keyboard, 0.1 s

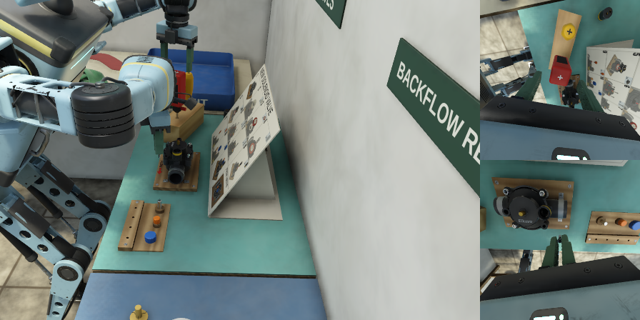R -170 584 941, 0 100 0, 30 0 -95, 8. L -155 453 1211, 0 100 0, 94 1 -34, 69. Base. Camera 703, 4 54 84, 100 -8 0

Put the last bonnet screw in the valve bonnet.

R> d4 f1 w11 q2 x2 L> x1
